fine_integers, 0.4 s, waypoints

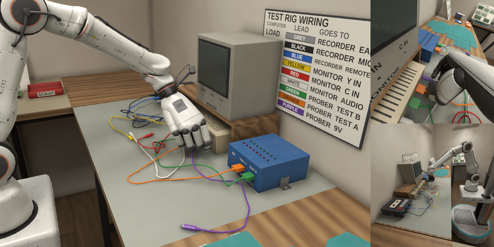R 653 17 32, 34 5 -94, -1 -100 -6, 4, tips 24 48 155, 25 85 157, 9 63 102, -14 57 93, -30 56 81. Base. Camera 213 -801 519, 39 83 -40, 91 -42 0
65339,1678,3217,-30428,294,-5313,445,2448,4837,15450,2544,8544,15653,857,6280,10221,-1392,5725,9346,-3030,5594,8110,0,0,0

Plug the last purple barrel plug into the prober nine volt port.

63096,-1447,6543,-30077,-2911,-5216,537,2444,4741,15445,2537,8556,15642,902,6172,10538,-1397,5735,9362,-3007,5595,8413,2,2,-1
